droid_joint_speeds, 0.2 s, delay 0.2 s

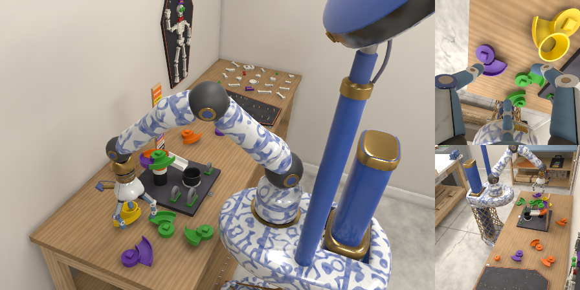R joints -38 38 -23 100 23 53 105, 473 181 132, -13 4 -99, -19 -98 -1, 92, tips 0 -54 146, 47 27 146, -47 27 146. Torso joints 575. Base. Camera -30 819 999, 28 -75 -59, -93 -38 5

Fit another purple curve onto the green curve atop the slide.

[-0.17, 0.26, 0.05, -0.18, 0.09, -0.04, 0.34, 0.35, 0.000, 0.000, 0.000, 0.000, 0.000, 0.000, 0.000, 0.000, 0.000, 0.000, 0.000, 0.000, 0.00]
